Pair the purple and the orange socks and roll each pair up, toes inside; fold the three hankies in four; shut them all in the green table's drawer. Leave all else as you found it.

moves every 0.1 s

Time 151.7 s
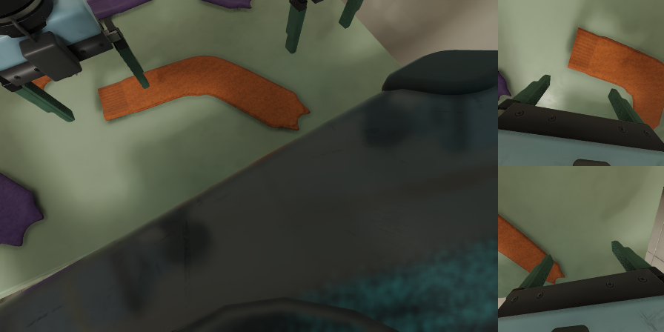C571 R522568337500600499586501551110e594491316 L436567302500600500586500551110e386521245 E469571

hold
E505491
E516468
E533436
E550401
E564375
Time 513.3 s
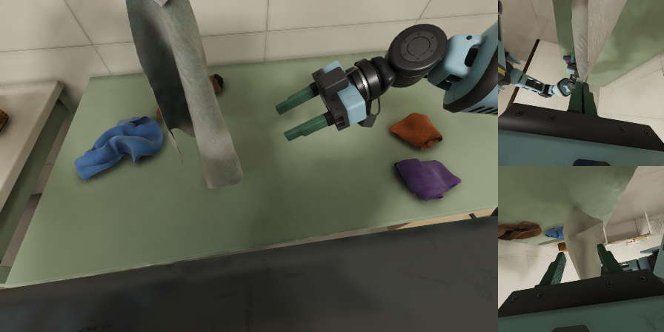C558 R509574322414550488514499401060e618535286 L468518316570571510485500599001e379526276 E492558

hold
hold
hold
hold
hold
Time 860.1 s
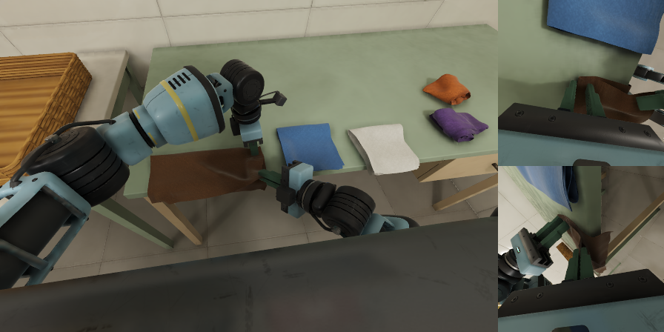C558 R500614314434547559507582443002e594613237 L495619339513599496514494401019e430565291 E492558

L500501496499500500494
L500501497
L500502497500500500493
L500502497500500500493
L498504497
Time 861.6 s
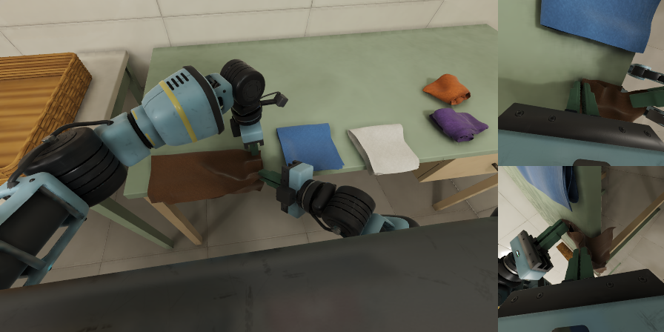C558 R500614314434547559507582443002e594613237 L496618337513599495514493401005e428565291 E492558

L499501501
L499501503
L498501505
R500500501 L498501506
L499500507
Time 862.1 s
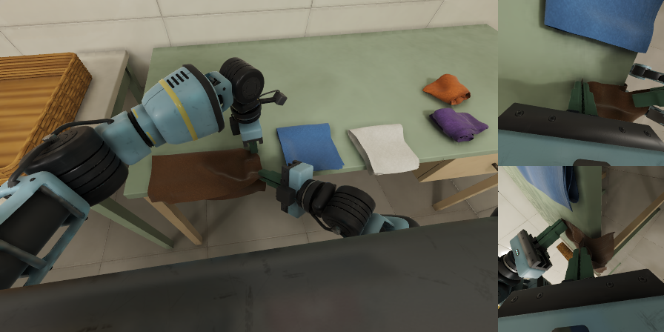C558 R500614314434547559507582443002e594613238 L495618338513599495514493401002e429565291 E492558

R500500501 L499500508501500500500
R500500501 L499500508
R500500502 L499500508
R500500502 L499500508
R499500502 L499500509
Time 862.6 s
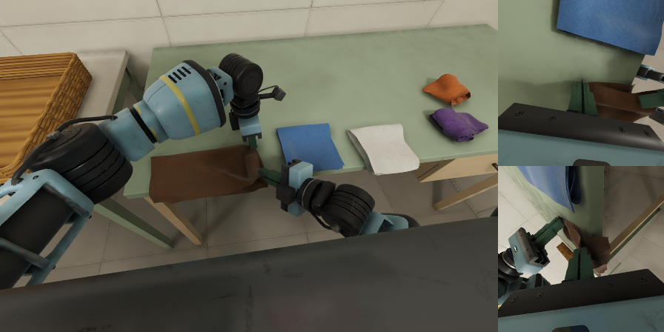C558 R500614315434547559507582443002e594613238 L494618342513599495514493401002e431563292 E492558

R499500502 L499500510
R500500503 L499500510
R500500503 L498500510
L498500508
hold
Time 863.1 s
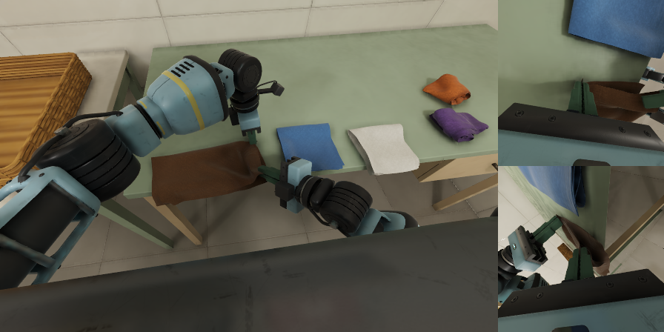C558 R500614317435547560507582443002e593613239 L494618346513599494514492401002e435562292 E492558

hold
hold
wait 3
R500500500500500500500
hold
hold
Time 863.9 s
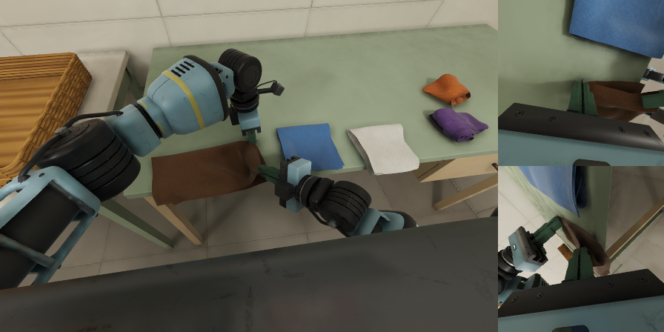C558 R500615318435547560506582444002e593613239 L494618346513599495514493401002e435562292 E492558

hold
R500500500500500500500
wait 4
R500500500500500500500
hold
hold
hold
R500499496499499501510
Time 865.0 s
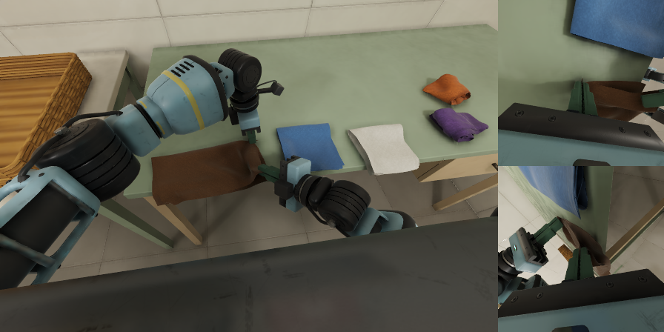C558 R500615318436547561506582444002e592614240 L494618346513599495514493401002e435562292 E492558

R500498493499498501520 L500500499
R500497494
R500498498500499500505 L500501498
R501498499 L500501498
R503497498
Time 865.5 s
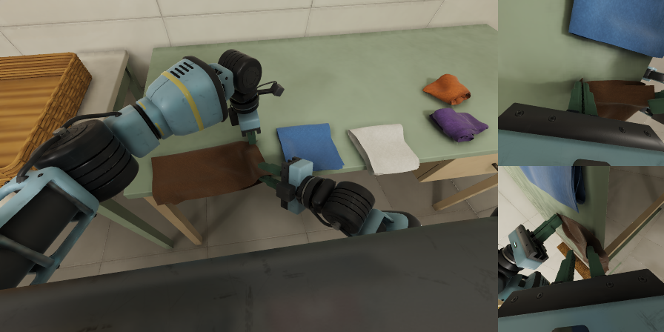C558 R501613316434547559507582443024e594613239 L494618346513599496514494401002e434562292 E492558

R507496494 L500500498
R510494491
R511494490 L500500499
R511494490500500500503
R508496493
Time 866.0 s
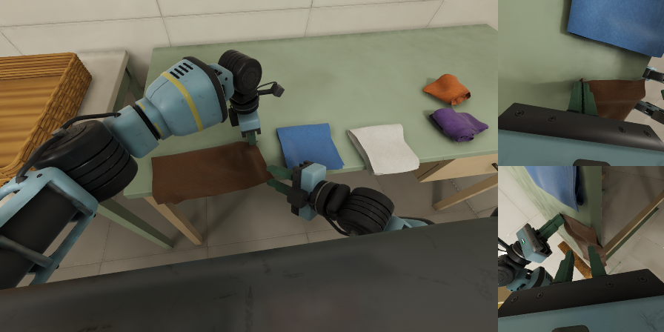C558 R505610312434547559507582443027e599610236 L494618345513599495514494401002e434562292 E492558

hold
hold
hold
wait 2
R502501498496503506500
R503501496491507512500
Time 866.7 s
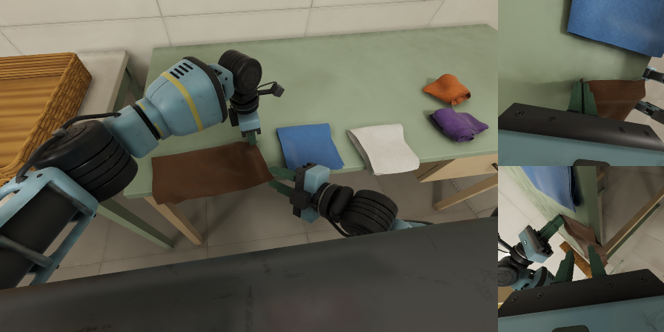C558 R507610310433545559500580440027e600610234 L494618345513599495514494401002e434562292 E492558

R504502495489508514500
R504502495490508514503
R504503496490508514500
R504503496490508514500
R504502496490508513500
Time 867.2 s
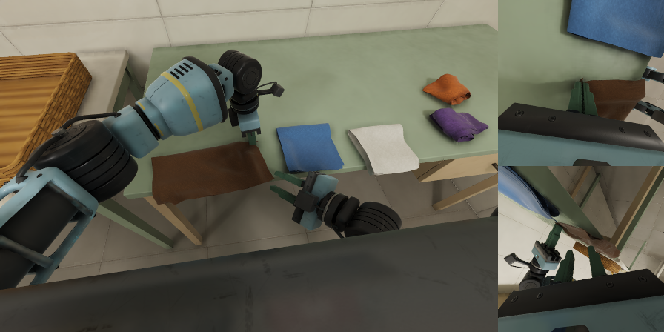C558 R508612308432539562471563428030e596612221 L494618345513599495514494401002e434562292 E492558

R503502496490508513504
R502502497490508514500
R502503498490508514500
R502502498490508514500
R502503498490508514503
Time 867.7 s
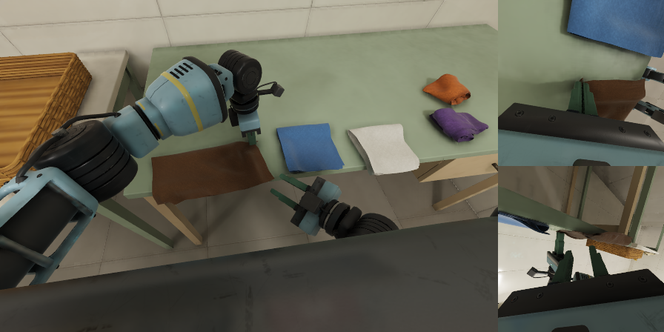C558 R509613306432534565446538425034e589613210 L494618345513599495514494401002e434562292 E492558

R502503499490507513500
R501503499490506513500
R501503499490506513500
R500503499490506513503
R500502499490505513500
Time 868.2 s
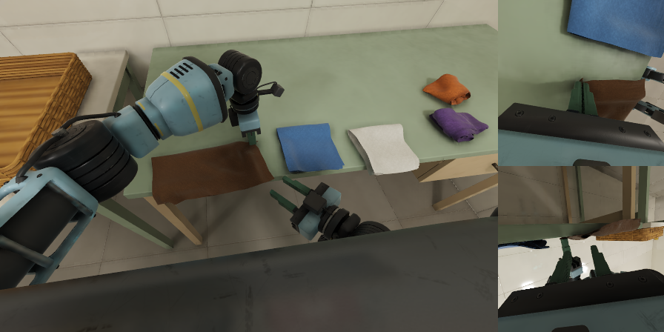C558 R510614306433530568431509428037e582613203 L494618345513599495514494401002e434562292 E492558

R500502499490505513500
R500503499490506513500
R500503499489506513503e488500491
R501503500490506513500
R501503500490506513500
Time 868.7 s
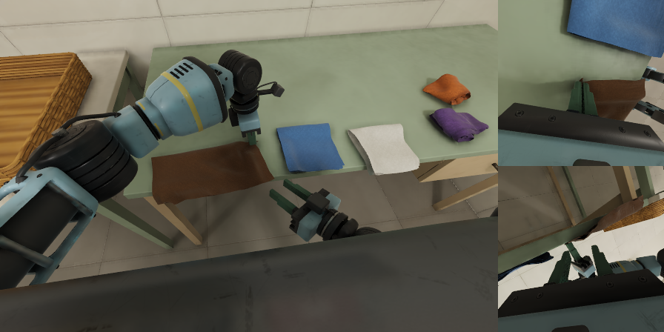C558 R510615305433527569426481436040e576613198 L494618345513599495514494401002e434562292 E492558

R500503500490506513500
R500502499490505513504
R500502500490505513500
R501503500490506513500
R500503500490506513500
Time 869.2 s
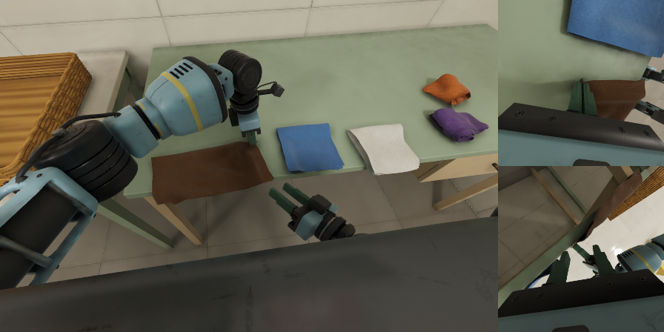C558 R510617305435524572428449453044e567613193 L494618345513599495514494401002e434562292 E492558

R500503500490506514503
R500502500489505514500
R500502500489505514500
R500502500489505515500
R500503500489504515505
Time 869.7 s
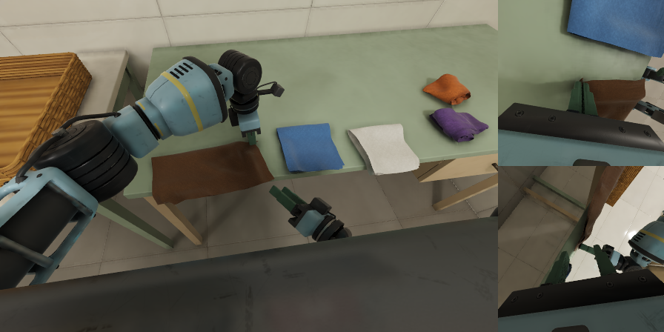C558 R510618305436522574442424472052e558612189 L494618345513599495514494401002e434562292 E492558

R499502500488504515500
R499502500488504515500e493499498
R499502501489505515500e501499499
R500502501489505515504e503499499
R500502500489504515500e500499499
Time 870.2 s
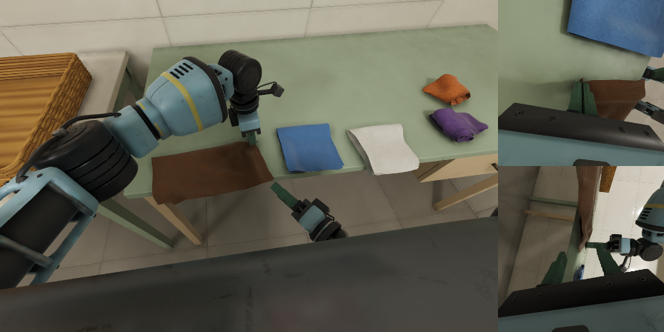C558 R509619305437521575462408493056e555611188 L494618345513599495514494401002e434562292 E492558

R499502500489504515500e502500499
R499502500489505515500e501500499
R499502500489504515504e502500499
R499501501488504515500e500500500
R499501501489504514500e502500500
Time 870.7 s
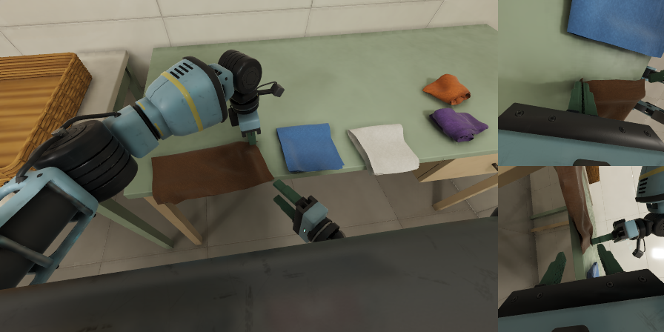C558 R509620305438520576489402516060e556611188 L494618345513599495514494401002e434562292 E492558

R499501500494503509500
R500501500498501503500
hold
hold
L501500497
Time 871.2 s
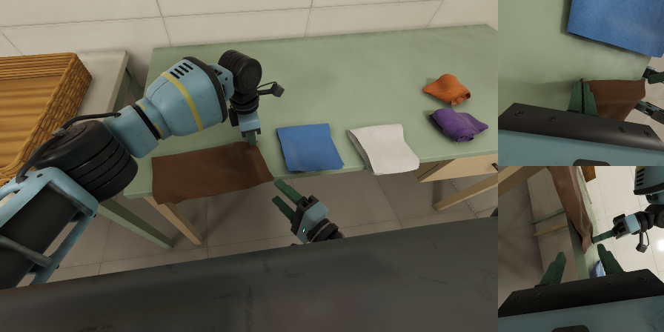C558 R509620305439519576497403522060e556611188 L494618345513599495514494401002e434562292 E492558

L501501495
L501501494
L501501494
L501501494
L500501494
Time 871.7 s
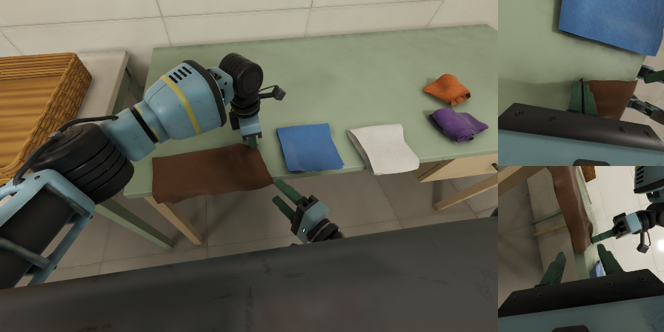C558 R509620305439519576497403522060e556611188 L495618342513599496514494401002e432564292 E492558

L500501496
hold
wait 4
R499501502500500500507
R497503505501500500514
R495503507
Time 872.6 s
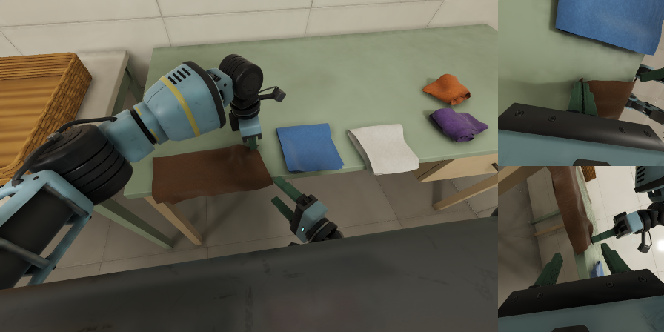C558 R508621306439519577497402522074e555612189 L495618341513599495514494401002e431564292 E492558

R495502508501500500500
R493501510e498506511
R491500512e500507514
R490500514e501508517
R489500514e502508517
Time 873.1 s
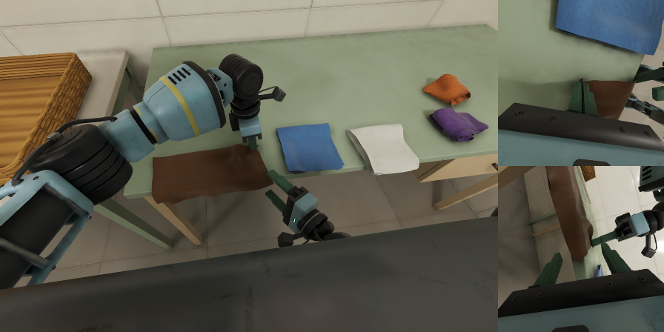C558 R505621311439518577497402521074e555615196 L495618341513599495514494401002e431564292 E492558

R491500511e501506514
R494499508500500500490e501504510
R497498504e500502505
R499498501500500500480e499500501
R500496500e498499499
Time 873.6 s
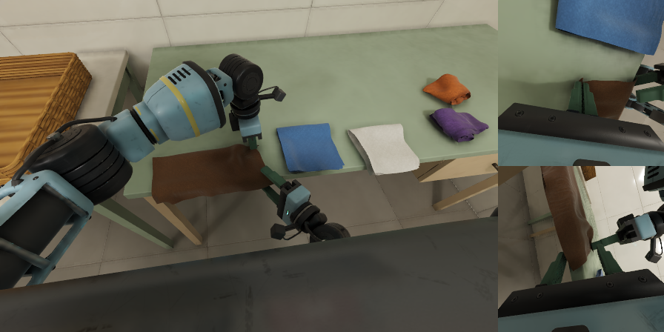C558 R501622315439519577496402522055e555617200 L495618341513599495514494401002e431564291 E492558

R500491500501500500487e497499499
R501490499e497500499
R501483499503500502485
R501482498
R501475498505501503484e506499500
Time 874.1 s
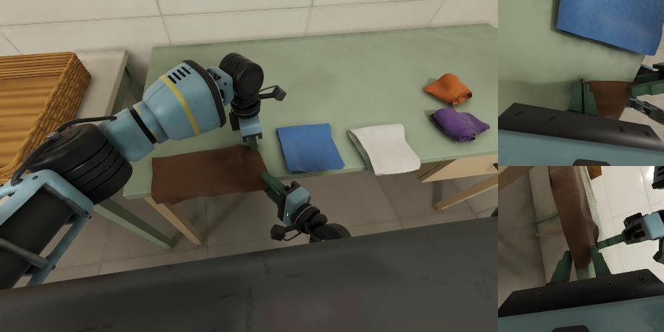C558 R501624314438523575494403525035e553616199 L495617341513599495514493401002e431563291 E492558

R501474497
R501471497507501503478
R500498497500500500500 L500498497
hold
R500498497501500500510
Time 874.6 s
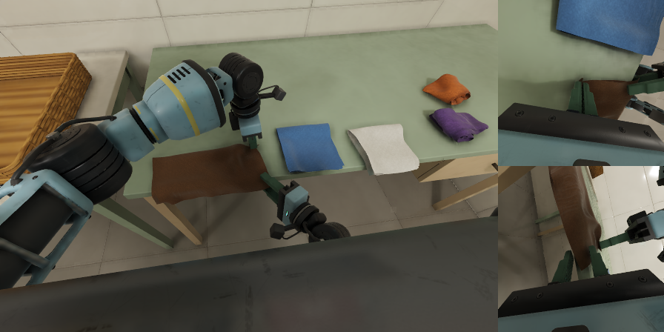C558 R501625315439525575494404527031e554617200 L495617341513599495514494401002e431564291 E492558

hold
R500502496499500500493
hold
R500502499
hold
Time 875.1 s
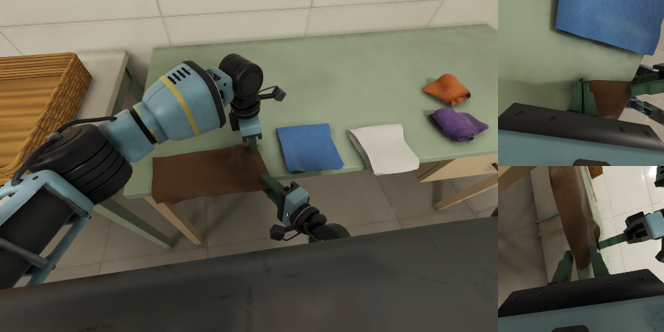C558 R501624314439525575494404527032e553616199 L495618341513599495514493401002e431564291 E492558

hold
hold
R500500500
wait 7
R500500500500500500514
R500499500501500500500
R500499499502500501515
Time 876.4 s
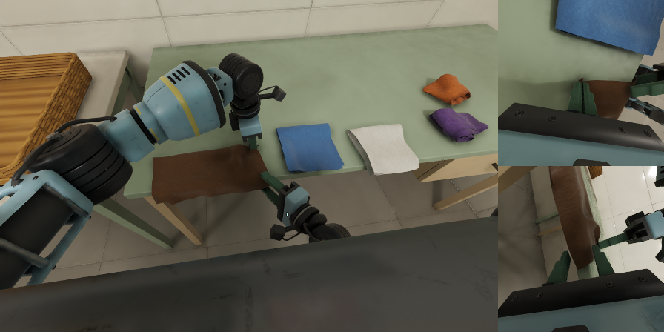C558 R501624314439524575494404526045e554617199 L495617341513599495514494401002e431564292 E492558

R500500499503500502500
R501500499503500502500
R501499498502500501500
R501498496
R502498495501500500500
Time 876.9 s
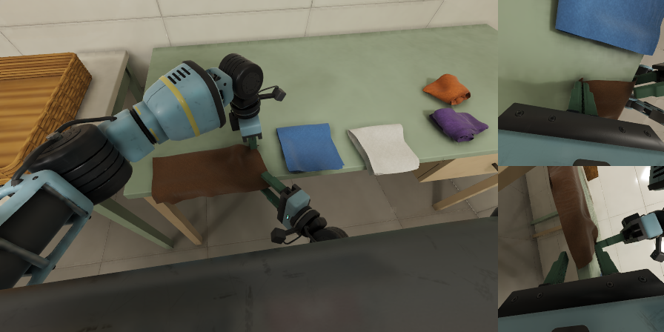C558 R501624313438520576497403523050e558616199 L495617341513599495514494401002e431564292 E492558

R503499495502500500500
R503499496
hold
hold
R500501500500500500504
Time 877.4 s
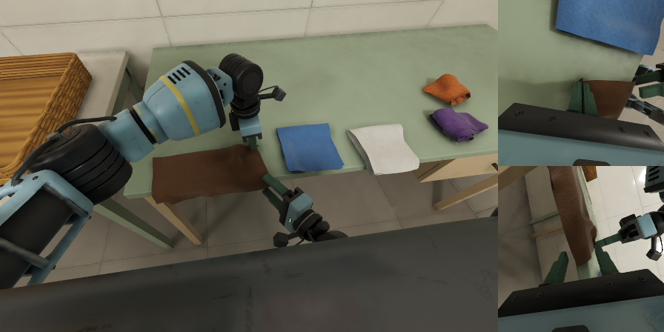C558 R502623312438519577497402521050e560616197 L495617341513599495514494401002e431564292 E492558

R499500501
R499499503500502500500
R498499505500503500500
R498499505500503500500
R499498504500503500500e493500500
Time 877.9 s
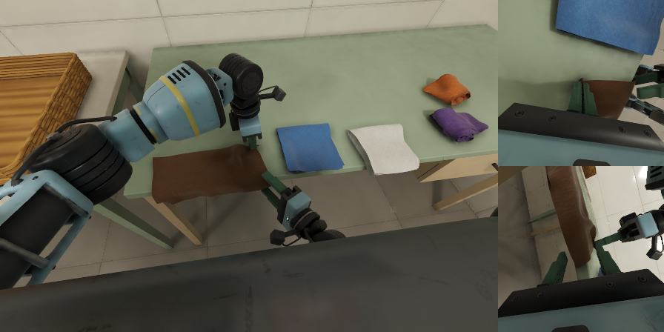C558 R502623313441518579497402521054e556616197 L495617341513599495514494401002e431564292 E492558

R500496502e497500500
R500494500
R500494500
R500495500e500500500
R501494499501500500496e503500500
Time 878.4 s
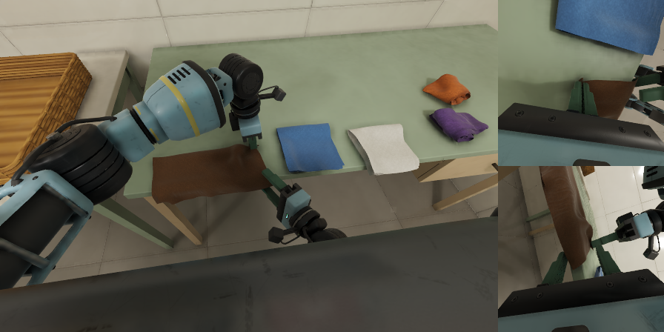C558 R502621314442519580498402521054e554616197 L495617341513599495514494401002e431564292 E492558

R501494498e504500499
R500495497500500500496e504500499
R500495497e502499498
R501495496500500500495e500498497
R501496497e500498496
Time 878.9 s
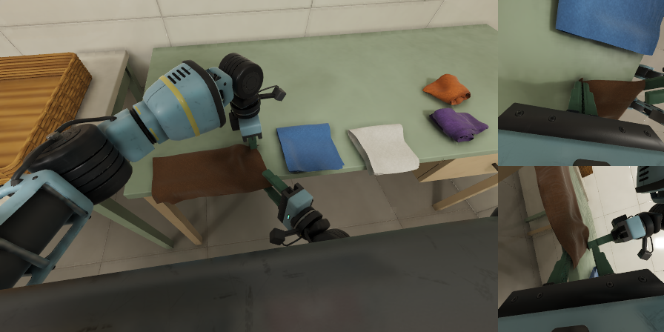C558 R502618312442518580497402521041e555615196 L495617341513599495514494401002e431564292 E492558

R500498497500500500495e500499497
R500498498e500499498
R500498499500500500496e500499498
R500499500
R500501501500500500496
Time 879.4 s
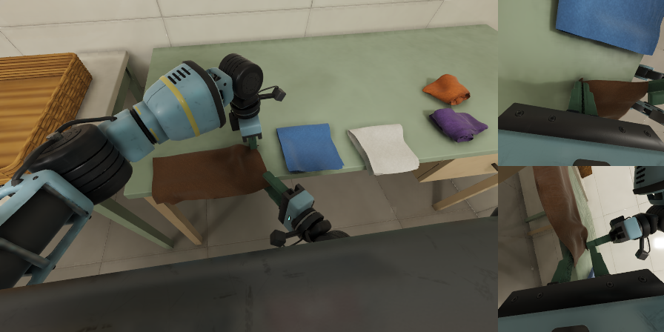C558 R502617312442518580497402521032e555615195 L495618341513599495514494401002e431564292 E492558

R500502503
R499502505
R499502505
hold
hold
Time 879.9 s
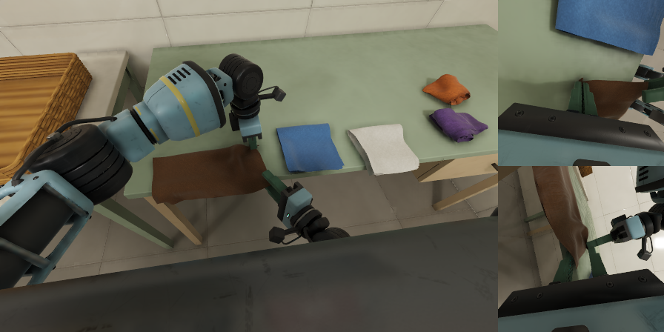C558 R502618313442518580497402521028e555616197 L495618341513599495514494401002e431564292 E492558

hold
R500502500500500499490
R501504499500500499481
R501504499
R500503499500500500497
R500502499
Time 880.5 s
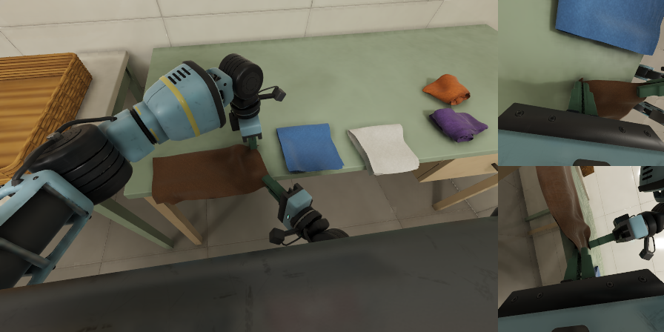C558 R502619313442519580497402521004e556615197 L495618341513599495514494401002e431564292 E492558

R500502499
hold
hold
R500500500500500500495
hold
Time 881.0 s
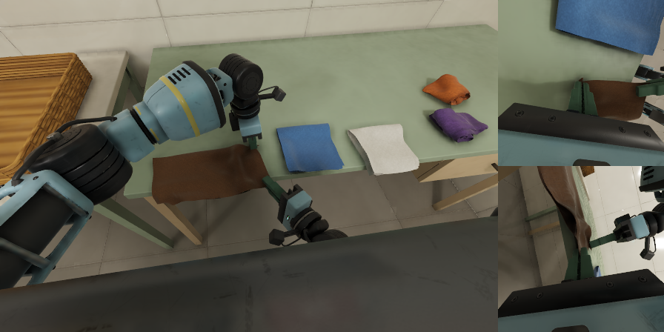C558 R502620313443519580497402520002e556615196 L495618341513599495514494401002e431564292 E492558

hold
hold
hold
hold
hold
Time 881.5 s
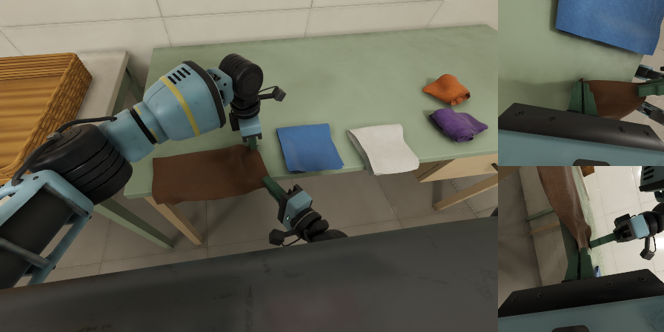C558 R502620313443519580497402520002e556615196 L495618341513599495514494401002e431564292 E492558

hold
hold
R496493500502498498500 L496493500500500499500
R492486500505495496500 L491486500501500497500
R491482500506493495500 L488482501501500496500
R492482501507493496500e514506515 L489482500500500497500
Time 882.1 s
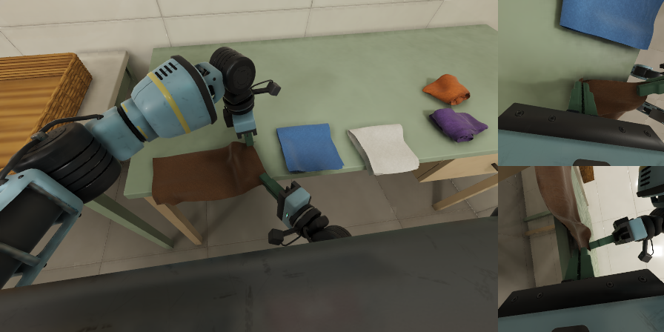C558 R500615313439517577491402515002e558616199 L492613342516599497514494401002e426563292 E492558

R493480502507493496500e514506517 L490480500500500497500
R495481503507493495500e514506519 L490481501501500497500
R496479503508492494500e519505523 L489479502501499495500
R496478504510490493500e526505530 L490479501501499495500
R496477505511489493500e528504535 L490477502501500494500
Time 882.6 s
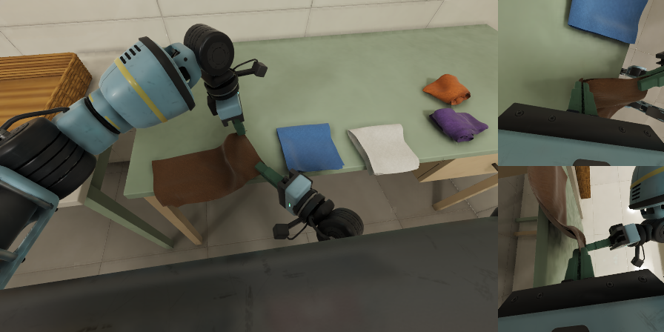C558 R497604315429513569480402498002e567619211 L486602342524597498514495401002e417560291 E492558

R496477505511489493500e528502537 L490477502501500494500
R496475505511489493500e526499539 L490476503501500494500
R496476505510489492500e525496541 L490476502501500495500
R497476505510489492500e524494542 L491477501501500495500
R497477505511490493500e523491541 L492477500501500494500
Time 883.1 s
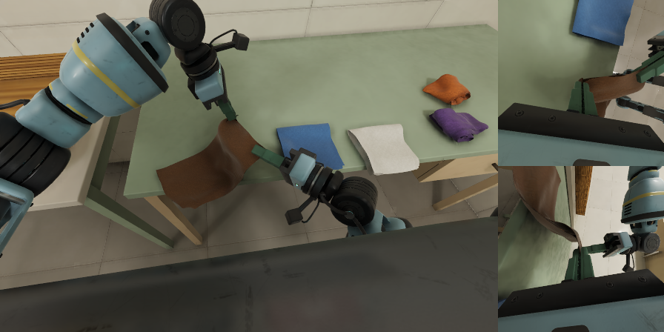C558 R495592318418511556470408474002e581618232 L481589343534594500514495401002e410557290 E492558

R497477505511490493500 L493478499501500494500
R498478505510490493500 L494478498501500495500
R499478505510489493500 L494478498501500495500
R500478505510489493500 L494478498501500495500
R501478505510490493500 L494479498501499494500
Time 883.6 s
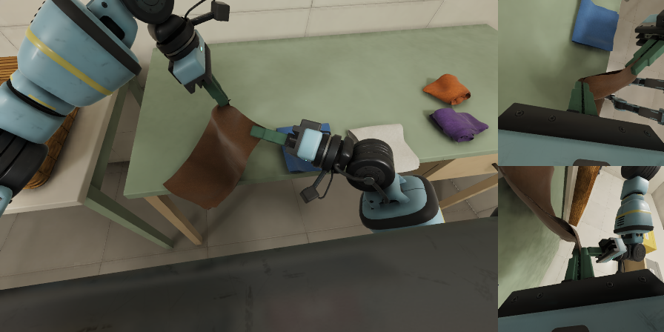C558 R494579321410513541466419451002e592611253 L477577342543590502513496401002e404555289 E492558

R502479504510490493500 L495479498501499494500
R502479504511490493500 L496479497501500495500
R503480504510490493500 L496480497501500495500
R504480503510490493500 L497481497501500495500
R504481502510490493500 L498481497501500495500
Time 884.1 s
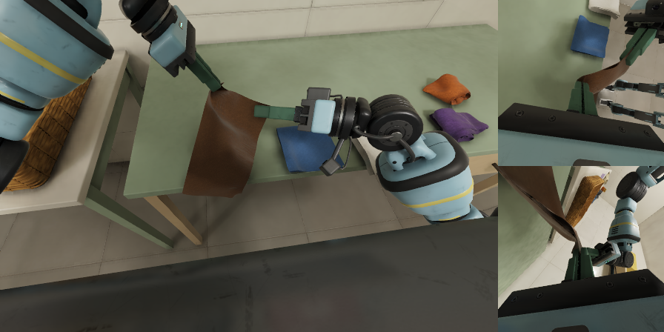C558 R496568323405519526468435431002e598599269 L475566341552585504514497401002e400554288 E492558

R504481501510490493500 L500481497501500495500e494495498
R505482501509491493500 L500482496501500495500e493495498
R506482501509491494500 L501483494501500495500
R508483501510491494500 L502483493501500495500
R508483501510491493500 L502482492501500495500
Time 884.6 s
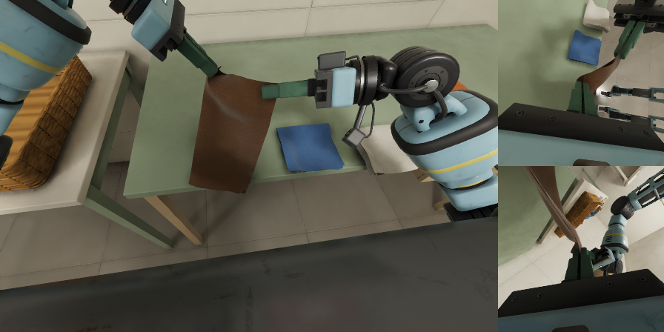C558 R499559324404526514474450417002e600589279 L475557338559581506513497401002e397552287 E492558

R508483502509491493500 L502483491501500495500
R507483501509490493500 L502484489501499495500
R506485501509491494500 L502486489501499495500
R505486500509491494500 L502486488501500495500
R503487499509491493500 L502487488501500495500
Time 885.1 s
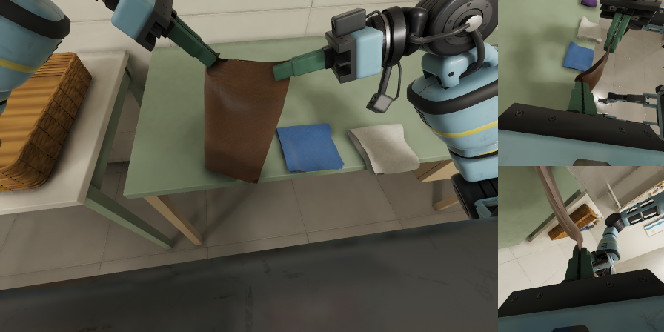C558 R503550325407535503485468407002e599580288 L477548333566575508514498401002e394552285 E492558

R501487498509491493500 L501488487501500495500
R499487497509491494500 L499489486501500495500
R498487496509491494500 L497488483501500495500
R497488494509491494500 L495489481501500495500
R496489493509492494500 L494490481501500495500
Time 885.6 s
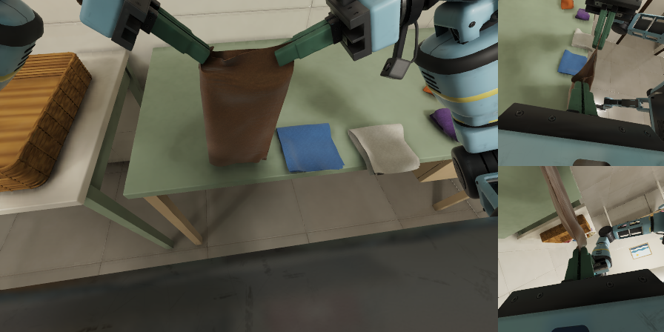C558 R503542323412548493500486401002e595571296 L476541324573567510514499401002e390554282 E492558

R496490492509492494500 L494491481501500496500
R496493491509491494500 L495493481501500496500
R497496491508491494500 L497496482501500496500
R498499491505495496500 L498498483500500497500
R499500490 L499500484
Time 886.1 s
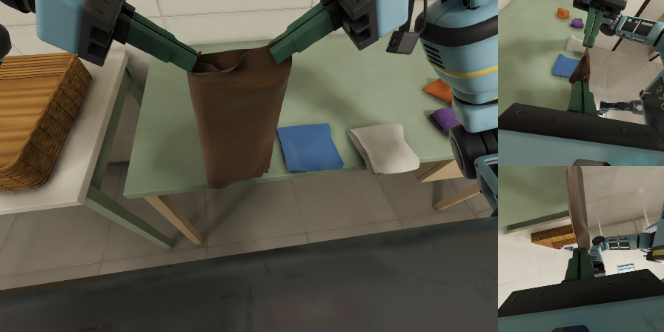C558 R501539319419557488514499401002e591564301 L474538315578562511515500401002e384557278 E492558

R501501487 L500501484
R501502485 L500502485
R501504483 L500503486e493500494
R501505484 L500504487
R501503490 L501503492
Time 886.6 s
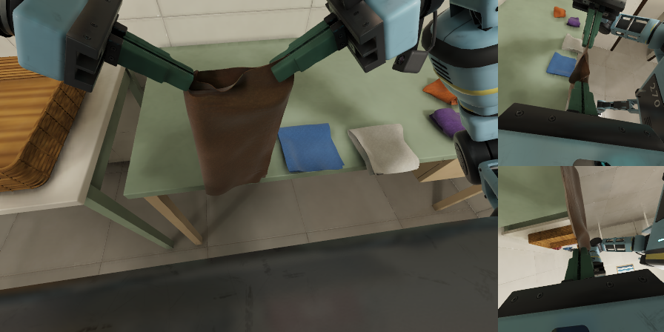C558 R501541311419557489514500401002e594566299 L474539307578561511515500401002e381559275 E492558

R501501496
hold
hold
L499500500
hold
